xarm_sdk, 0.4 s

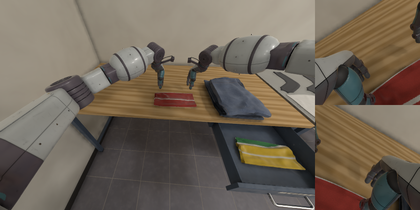R 915 -177 879, -21 9 -97, 98 1 -21, 46, tips 21 25 153, 30 92 154, 5 92 155. L 901 42 877, -30 -6 -95, -95 -1 30, 47, tips 21 -25 153, 30 -92 154, 6 -92 154. Base. Head 5 45. Camera 235 7 1329, 70 6 -71, 9 -100 0
right.set_servo_cartesian([915.4, -177.2, 879.2, -167.6, -5.4, 89.3])
right.set_gripper_position(331)
right.move_thumb(21.3, 24.9, 153.4)
right.move_index(29.9, 91.5, 154.5)
right.move_middle(5.4, 91.6, 154.8)
left.set_servo_cartesian([901.1, 41.8, 876.8, 162.2, -2.9, -88.6])
left.set_gripper_position(332)
left.move_thumb(21.1, -25.0, 152.9)
left.move_index(29.8, -91.8, 154.4)
left.move_middle(5.8, -92.0, 154.4)
base.move(0.0, 0.0, 0.0)
head.move(5.0, 45.0)

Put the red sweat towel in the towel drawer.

right.set_servo_cartesian([902.0, -170.2, 889.6, -175.5, -2.0, 90.3])
right.set_gripper_position(472)
right.move_thumb(21.2, 14.9, 153.4)
right.move_index(29.9, 101.0, 154.5)
right.move_middle(5.4, 100.8, 154.7)
left.set_servo_cartesian([889.6, 37.7, 887.6, 173.1, -1.1, -89.3])
left.set_gripper_position(472)
left.move_thumb(21.1, -14.7, 152.9)
left.move_index(29.8, -101.2, 154.4)
left.move_middle(5.8, -101.2, 154.4)
